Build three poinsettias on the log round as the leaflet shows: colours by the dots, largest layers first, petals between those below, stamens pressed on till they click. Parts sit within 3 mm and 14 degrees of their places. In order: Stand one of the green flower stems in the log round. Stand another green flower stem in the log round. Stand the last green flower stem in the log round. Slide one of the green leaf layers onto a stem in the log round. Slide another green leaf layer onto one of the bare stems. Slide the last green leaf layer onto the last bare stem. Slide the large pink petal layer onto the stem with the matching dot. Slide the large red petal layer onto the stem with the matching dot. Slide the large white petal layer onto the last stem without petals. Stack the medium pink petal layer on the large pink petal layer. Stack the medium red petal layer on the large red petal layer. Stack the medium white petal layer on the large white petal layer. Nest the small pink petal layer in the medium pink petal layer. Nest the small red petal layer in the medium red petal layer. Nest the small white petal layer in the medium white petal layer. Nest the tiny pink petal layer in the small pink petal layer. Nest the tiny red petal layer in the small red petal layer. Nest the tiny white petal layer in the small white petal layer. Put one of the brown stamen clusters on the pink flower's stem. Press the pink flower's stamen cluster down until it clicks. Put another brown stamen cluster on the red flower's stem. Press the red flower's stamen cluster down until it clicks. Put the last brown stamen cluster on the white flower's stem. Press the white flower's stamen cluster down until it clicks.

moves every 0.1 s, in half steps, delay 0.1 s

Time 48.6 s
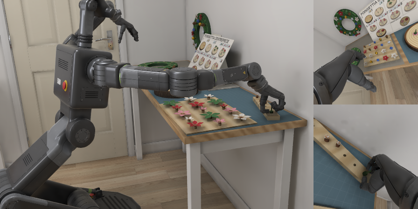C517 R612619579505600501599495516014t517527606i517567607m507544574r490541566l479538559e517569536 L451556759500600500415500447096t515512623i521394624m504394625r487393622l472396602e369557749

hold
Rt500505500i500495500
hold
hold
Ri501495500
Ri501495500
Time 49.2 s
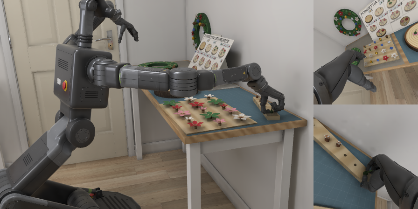C517 R612619580505600501599495516007t517531607i518562608m507544574r490541566l479538559e517569536 L451556759500600500415500447096t515512623i521394624m504394625r487393622l472396602e369557749

Rt500497500
Rt501498500i499500500
Rt501502499i500499499r500500499l500501500
Rt501506498i501496498m500500497r500500497l501501498
hold
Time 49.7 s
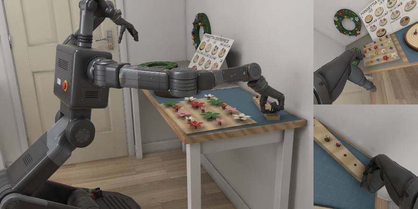C517 R612619580505600501599495516004t518532606i518559607m507544573r490541565l479539558e517569536 L451557759500600500415500447096t515512623i521394624m504394625r487393622l472396602e369557749

Ri501495498m500500497r500500497l501501497
Rm500500497r500500497
R497494499m500500497l500500498
R497488499t500504498m500500497r500500497l500500498
R497480499
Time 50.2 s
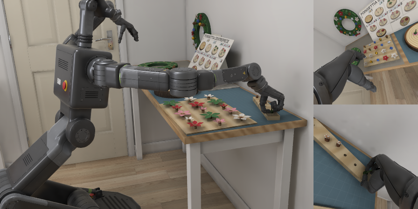C517 R612618580505600501599495516003t518533606i519558608m507544568r490541561l479540555e517569536 L451556759500600500415500447096t515512623i521394624m504394625r487393622l472396602e369557749

R499476498m500500497r500500497l500501498
R500468500
R498460501m500500497r500501497l500501498
R498458501
R497466499
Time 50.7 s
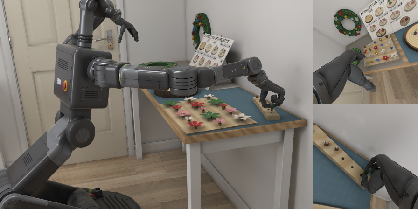C517 R612611580505600501599495516003t518533606i519559608m507544564r491541557l479541552e517567536 L451556759500600500415500447096t515512623i521394624m504394625r487393622l472396602e369557749

R499476498m500501499r499501499l500501499
hold
hold
hold
R490494508500498500500
R480490518
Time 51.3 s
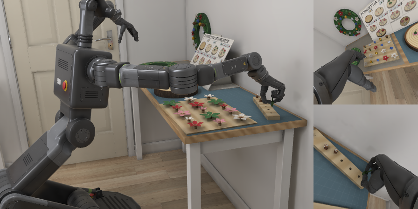C517 R612609580505600501599495516003t518533606i519559608m507545563r490542556l478542551e517566536 L451557759500600500415500447096t515512623i521394624m504394625r487393622l472396602e369557749

R463482536500494500500e494486489
R448476551500490500500
R432472567500488500500
R424474574500488500500
R423478579500486500500
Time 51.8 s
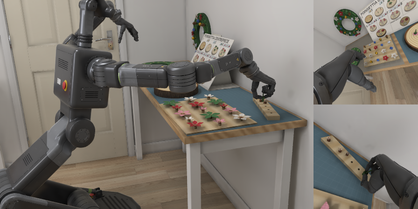C517 R603605589505600501597495522003t518533606i519559608m507545563r490542556l478542551e516564533 L451556759500600500415500447096t515512623i521394624m504394625r487393622l472396602e369556749

R427484574500482500500
R425492575501480502500
R423496579501480502500
R418498584501478502500e508494514
R418496584500478500500e511490519
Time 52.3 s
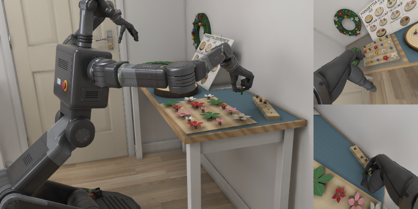C517 R583602610505600502593494537003t518533606i519559608m507545563r490542556l478542551e516564534 L451557759500600500415499447096t515512623i521394624m504394625r487393622l472396602e369556749

R416496583500478500500
R416496583500480500500
R416496585501478502500
R418498584499478503500
R418498584498478501500e520492548
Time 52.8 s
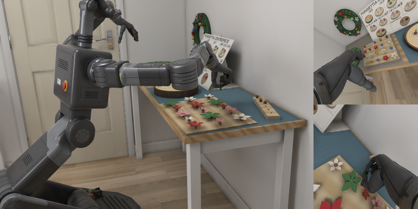C517 R566602628505600502586494551003t518533606i519559608m507545563r490542556l478542551e519563539 L451557759500600500415500447096t515512623i521394624m504394625r487393622l472396602e369557749

R418498584500478500500e519490551
R417496582500478500500e518490554
R417498582500478500500e519496563
R416496585500478500500e518494570
R418496584501480502500e515494574
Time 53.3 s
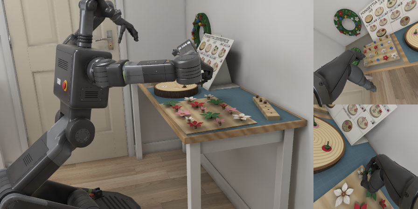C517 R544601651505600502574495567003t518533606i519559608m507545563r490542556l478542551e524561555 L451557759500600500415500447096t515512623i521394624m504394625r487393622l472396602e369556749

R417498582501480502500e513494577
R419496581500480500500
R423498576500478500500
R428500572502480499500
R426508573503482501500
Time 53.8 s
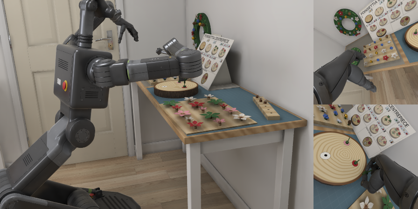C517 R525601671504600503561496579003t518533606i519559608m507545563r490542556l478542551e526560574 L451557759500600500415500447096t515512623i521394624m504394625r487393622l472396602e369557749

R422514575500486500500e494500588
R428518572500488500500e489500588
R436516562500490500500e487502576
R453512544503492501500e489508554
R470506528
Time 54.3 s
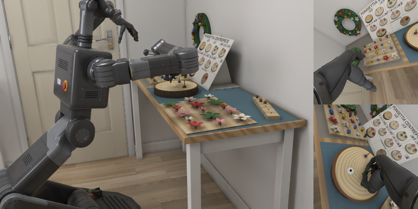C517 R510605687503600503553496585003t518533606i519559608m507545563r490542556l478542551e525560590 L451557760500600500415500447096t515512623i521394624m504394625r487393622l472396602e369557749

R486504512502498499500t501503499r500501500
hold
hold
hold
hold
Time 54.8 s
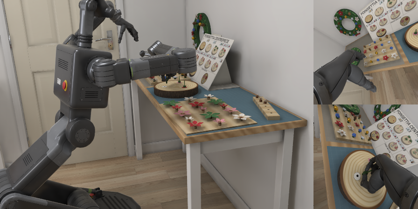C517 R506606691504600504551495586003t518533607i519558608m507545563r490543556l478542551e524561595 L451557759500600500415500447096t515512623i521394624m504394625r487393622l472396602e369557749

hold
R500496496
R502496495
hold
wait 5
R492504498498500501500
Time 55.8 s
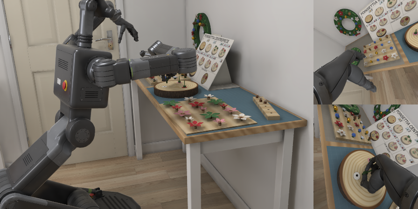C517 R506606691504600504551495586003t518533607i519558608m507545563r490543556l478542551e524561594 L451557759500600500415500447096t515512623i521394624m504394625r487393622l472396602e369557749

R485508497497500499500
R481514499
R486516499
R490516499
R496514497
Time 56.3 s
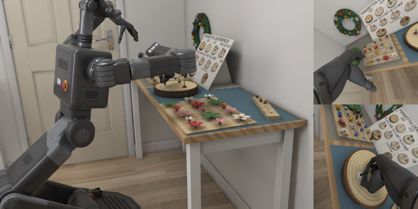C517 R503610691504600502551496586003t518533607i519558608m507545563r490543556l478542551e523563596 L451557759500600500415500447096t515512623i521394624m504394625r487393622l472396602e369557749

R499510498
R499508498
hold
hold
hold
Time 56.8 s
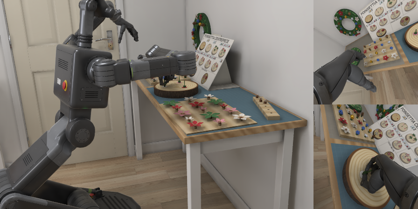C517 R503612691504600502551496586003t518533607i519558608m507545563r490543556l478542551e523564596 L451557759500600500415500447096t515512623i521394624m504394625r487393622l472396602e369557749

R501504497
R501510497
R501512497
R499508498t500502499i500496498
R498504496t500501499i500499499
Rt500499500i500501500
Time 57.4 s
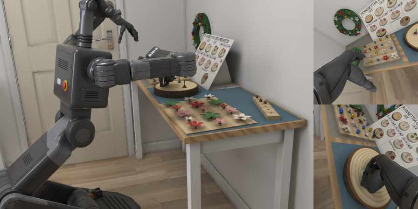C517 R503614691504600502551496586004t518533607i518559608m507545563r490543556l478542551e523565596 L451557759500600500415500447096t515512623i521394624m504394625r487393622l472396602e369557749

Rt500498500i500501500
R501498497t500497501i500502500
Rt500497501i500502500
Rt500495500i500506500m500500502r500499501l500499501
Rt499494500i499505500m500499506r500498504l500500503
Rm500498507r500499503l500499504
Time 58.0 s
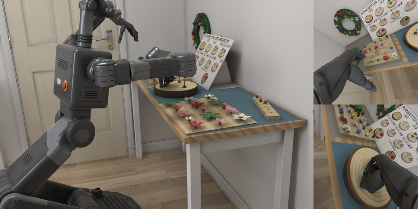C517 R503614691504600502551496586012t518527606i518565608m507544565r490542558l478542552e523565596 L451557759500600500415500447096t515512623i521394624m504394625r487393622l472396602e369557749

Rt498497500m500499507r500499507l501498506
Rm499500505r500499505
Rr500499505l500499502
Rm500501502r500500502l500500502
Rt500501500r500500502
Rm500500501
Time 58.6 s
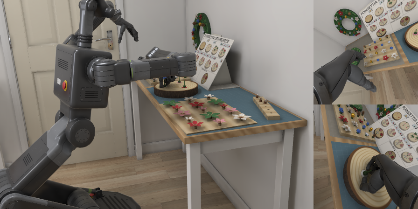C517 R503614691504600502551496586014t517525606i517566608m506544574r490540566l478540559e523565596 L451557759500600500415500447096t515512623i521394624m504394625r487393622l472396602e369557749

Rl501499501
R499492498t500501500
R499482498
R499462498500500500500t501501500
R499442498t501502500e498464501
R499424498e496454502
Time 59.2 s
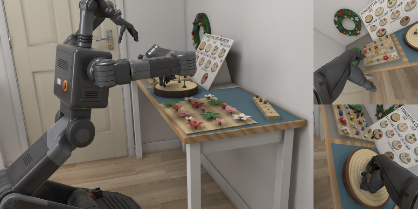C517 R503608691504600502551496586013t517527606i517566608m506543574r490540566l479539560e523562596 L451557759500600500415500447096t515512623i521394624m504394625r487393622l472396602e369557749

R499416498t500501500e495450503
R498426496
R501446497
R501470497
hold
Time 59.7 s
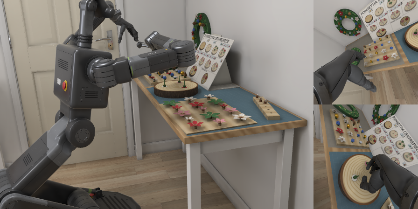C517 R503594691504600502551496586012t517528606i517566608m506543574r490540566l479539560e523554596 L451557759500600500415500447096t515512623i521394624m504394625r487393622l472396602e369557749

hold
hold
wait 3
B496503500
B487510500
R496496497 B476518500
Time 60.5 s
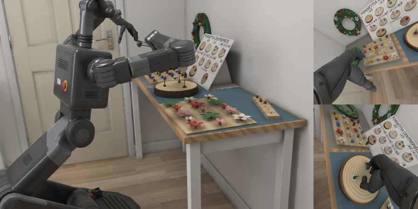C517 R502594691503600502551496586012t517528606i517566608m506543574r490540566l479539560e520554597 L450557759499600500415499447096t515512623i521394624m504394625r487393622l472396602e366557749

B470522500
B473520500
B484511500
R512504498
hold
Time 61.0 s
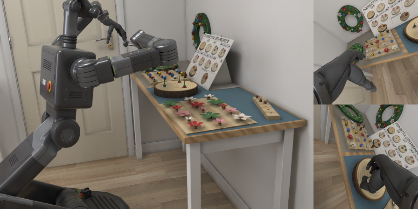C517 R487593692505600502551496586012t517528606i517566608m506543574r490540566l479539560e507554597 L434556761500600499415500447096t515512623i521394624m504394625r487393622l472396602e354557750

hold
hold
hold
hold
hold
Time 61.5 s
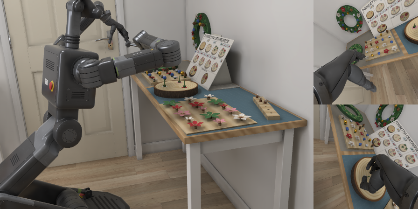C517 R488593692504600502551496586012t517528606i517566608m506543574r490540566l479539560e508553598 L436557761500600499415500447096t515512623i521394624m504394625r487393622l472396602e354557750

hold
hold
hold
R502500487t500498500i500502500
R508504473t499492501i499507500
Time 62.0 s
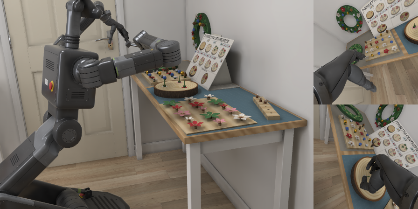C517 R489593692504600502551496586012t517528606i517567608m506543574r490540566l479539560e508554597 L436557761500600500415500447096t515512623i521394624m504394625r487393622l472396602e354557750

R518512446500502500500t498488501i498512500
R525518425501504502500t498489505i498513505
R532524405499506503500t499491505
R535528394499506503500e511518396
R537528388496508502500e506518390
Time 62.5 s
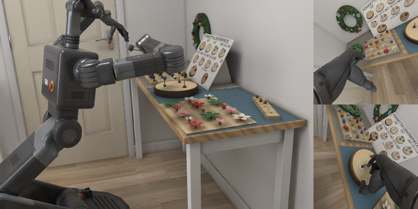C517 R494598677503600502553496585033t515514611i515581613m506543574r490540566l479539560e511557584 L436557760500600500415500447096t515512623i521394624m504394625r487393622l472396602e354557750

R536530387496508502500e497518383
R537530388497508504500e488522383
R540530389499508503500e479520379
R539532387499508503500
R538530390498506501500
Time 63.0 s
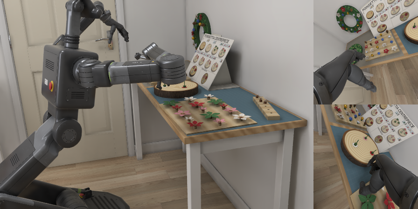C517 R503605650501600501559498581035t516512612i515582613m506543574r490540566l479539560e509562556 L436557760500600499415499447096t515512623i521394624m504394625r487393622l472396602e354557750

R534530397498504501500
R530526410498504501500
R521520434
R514512458498502501500
R506506481
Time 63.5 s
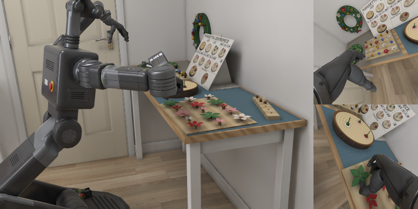C517 R510612629501600500562499579035t516512612i515582613m506543574r490540566l479539560e498566530 L436556760500600500415500447096t515512623i521394624m504394625r487393622l472396602e354557750

hold
R499498498 L499498498
hold
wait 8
R499506498
R499514498
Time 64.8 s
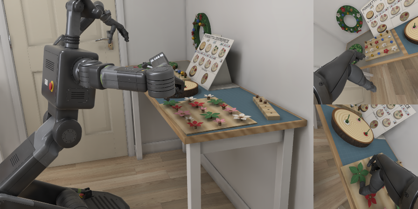C517 R511612628500600500562500579035t516512612i515582613m506543574r490540566l479539560e498567529 L436557760500600500415500447096t515512623i521394624m504394625r487393622l472396602e354557750

R499522498501500502500
R499524498
R501522497
R499518498
hold
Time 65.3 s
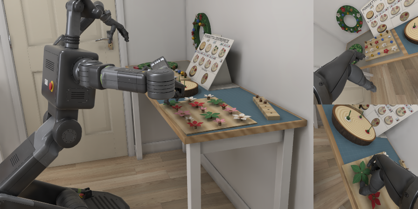C517 R511618628499600500562500579035t516512612i515582613m506543574r490540566l479539560e497569529 L436557760500600500415500447096t515512623i521394624m504394625r487393622l472396602e354557750

hold
R499498498
Rt501505494i501495494
Rt501511494i501489495
Rt499502499i500498500r500500499l500500499
Rt500500499i500501499
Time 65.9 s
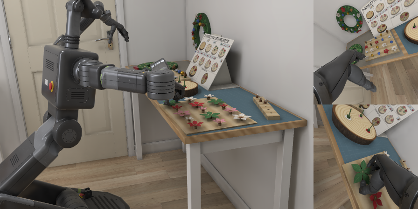C517 R511619628500600500562500579026t516519607i516575608m506543574r490540566l479539560e497569529 L436557760500600500415500447096t515512623i521394624m504394625r487393622l472396602e354557750

Rt501504499i501497499
Rt501502498i501499498l500500501
Rt500504499i500496499r500500501
Rt500501499i500497499
Rt500503499i501496499m500500497r500501498l500501498
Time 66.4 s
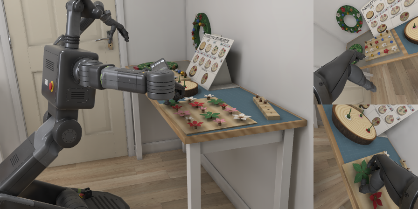C517 R511619628500600500562500579025t517519607i516575608m506543574r490540566l479539560e497569529 L436557760500600500415500447096t515512623i521394624m504394625r487393622l472396602e354557750

Rr500500497l501500497
Rm500500497r500500497l501500497
Ri500496499m500500497r500500497l501500497
R499496498
R499490498m500500497r500500497l500501498
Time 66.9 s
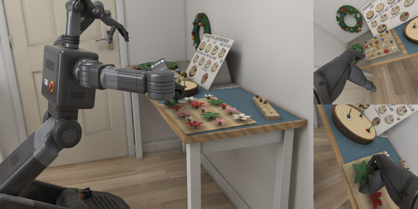C517 R511619628500600500562500579025t516519607i517575608m506544570r490540562l479539556e497569529 L436557760500600500415500447096t515512623i521394624m504394625r487393622l472396602e354557750

R499482498
R499476498e500486500
R499472498m500501498r500501499l500501499
R499470498
R499476498
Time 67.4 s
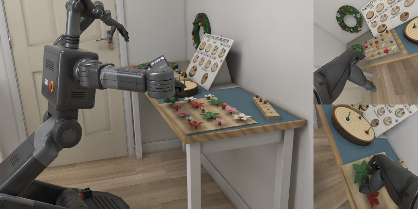C517 R511614628500600500562500579026t516519607i516575608m506544567r490541560l479541554e497566529 L436557760500600500415500447096t515512623i521394624m504394625r487393622l472396602e354557750

hold
hold
hold
R501494511
R505488525
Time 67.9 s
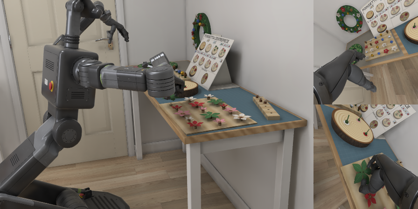C517 R511612628500600500562500579026t516519607i516575608m506545566r490541559l478541554e497566529 L436557760500600500415499447096t515512623i521394624m504394625r487393622l472396602e354557750

R510480552499496498500
R516474575498494496500
R520468599498492496500
R521466609498492496500e543478611
R521466614497490495500
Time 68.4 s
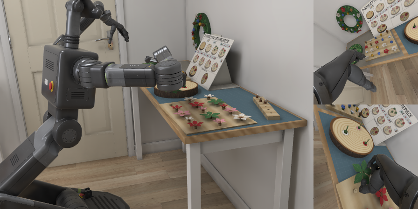C517 R514607644501600499559501581026t516519607i516575608m506545566r490541559l479541554e505564543 L436557760500600500415500447096t515512623i521394624m504394625r487393622l472396602e354557750

R521468614499490494500
R522472615499490494500
R524476615499490494500
R525478616497488495500
R525480616497488495500e494486618
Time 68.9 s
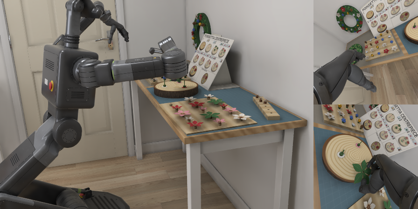C517 R521600675505600496550501586026t516519607i516575608m506545566r490541559l479541554e511560577 L436557761500600500415500447096t515512623i521394624m504394625r487393622l472396602e354557750

R525482616499488494500e485486618
R526484614499490494500e477490615
R524484606500490496500e469494610
R522486593500492496500
R515488569
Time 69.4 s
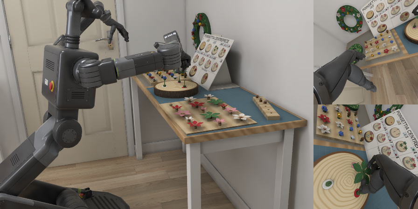C517 R527596702508599494543502590026t516519607i516574608m506545566r490541559l479541554e506557605 L436557761500600500415500447096t515512623i521394624m504394625r487393622l472396602e354557750

R510494543
R507496517
hold
R501498497
R499498498502498499500
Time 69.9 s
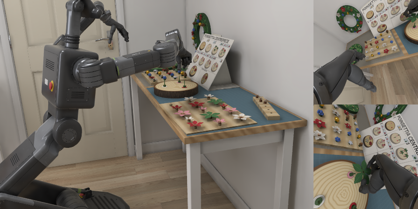C517 R529596708509599494542501591026t516519607i516574608m506545566r490541559l479541554e503557611 L436557760500600500415500447096t515512623i521394624m504394625r487393622l472396602e354557750

R499498498
hold
hold
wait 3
R494508497
R491520496
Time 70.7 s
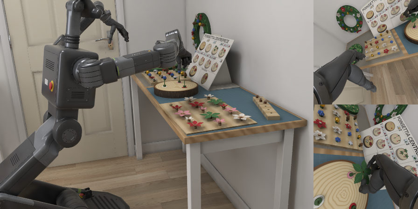C517 R528596708510599495541500591026t516519607i516574608m506545566r490541559l479541554e503557611 L436557761500600500415500447096t515512623i521394624m504394625r487393622l472396602e354557750

R486528496499502498500
R489528497
R492524498
R495520496
R498514496
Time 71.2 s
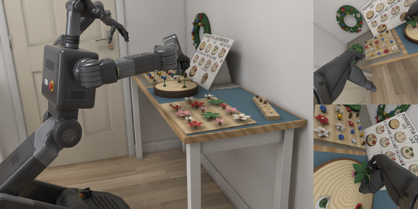C517 R526603708511599494542501591026t516519607i516574608m506545566r490541559l479541554e504560610 L436557761500600500415500447096t515512623i521394624m504394625r487393622l472396602e354557750

R500510496
R501504497
hold
R499498498
hold
